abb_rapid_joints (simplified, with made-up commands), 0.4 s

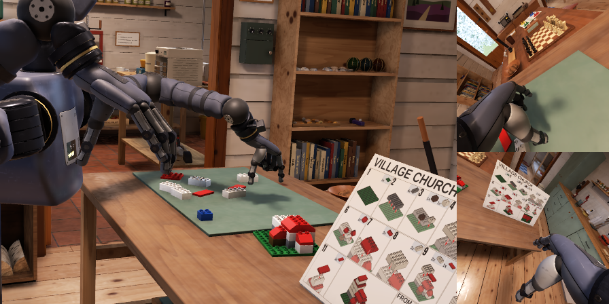R joints 101 105 -56 112 -81 96 -170, 331 -500 1109, 0 0 -100, 100 0 0, 96, tips 15 -12 123, 21 106 124, 4 106 125, -13 107 122, -28 104 102. L joints 99 67 -104 104 56 -71 76, 574 392 881, 0 -1 -100, -86 -51 0, 59, tips 15 3 124, 15 -97 126, 6 -44 74, -10 -40 66, -21 -39 59. Torso joints 593. Base. Camera 485 -1348 1295, -1 98 -19, 100 2 5
T_ROB_R: MoveAbsJ [101.0,104.7,-55.9,112.1,-80.7,95.8,-170.2], v10, fine, tool0;
T_ROB_R: g_MoveTo 96.0;
T_ROB_R: Set_thumb [15.0,-12.1,123.1];
T_ROB_R: Set_index [21.1,105.7,124.2];
T_ROB_R: Set_middle [4.0,106.3,125.3];
T_ROB_R: Set_ring [-12.5,106.7,121.6];
T_ROB_R: Set_little [-28.1,104.4,102.2];
T_ROB_L: MoveAbsJ [98.7,66.7,-103.8,104.1,56.0,-71.2,76.1], v10, fine, tool0;
T_ROB_L: g_MoveTo 58.9;
T_ROB_L: Set_thumb [14.7,3.5,124.1];
T_ROB_L: Set_index [15.5,-97.2,125.8];
T_ROB_L: Set_middle [6.3,-43.5,73.9];
T_ROB_L: Set_ring [-9.8,-39.8,66.0];
T_ROB_L: Set_little [-21.4,-39.4,59.1];
Set_torso [593.2];
Set_base [0.0,0.0,0.0];

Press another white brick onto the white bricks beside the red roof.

T_ROB_R: MoveAbsJ [101.0,104.6,-56.0,112.1,-80.8,95.7,-170.2], v10, fine, tool0;
T_ROB_L: MoveAbsJ [97.4,82.6,-103.3,115.5,52.2,-72.8,76.4], v300, fine, tool0;
T_ROB_L: g_MoveTo 59.3;
T_ROB_L: Set_thumb [14.9,4.1,124.5];
T_ROB_L: Set_index [15.5,-97.3,125.8];
T_ROB_L: Set_middle [6.3,-43.5,74.0];
T_ROB_L: Set_little [-21.1,-39.4,58.3];
Set_base [-0.1,0.0,0.0];
